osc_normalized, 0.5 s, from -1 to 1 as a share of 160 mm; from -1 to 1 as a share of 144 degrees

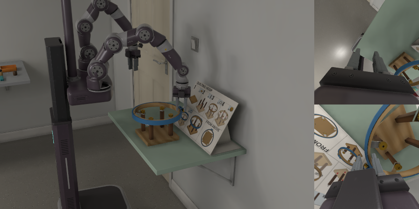R 481 -308 177, -2 1 -100, -91 41 2, 31. L 341 189 281, -1 -1 -100, 48 -87 0, 39. Base. Camera -228 -2114 972, 28 89 -37, 95 -30 -1

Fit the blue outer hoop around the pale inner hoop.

[0.185, -0.080, 0.467, 0.000, 0.003, -0.001, 0.33, 0.000, 0.000, 0.000, 0.000, 0.000, 0.000, 0.17, 0.000, 0.000, 0.000]
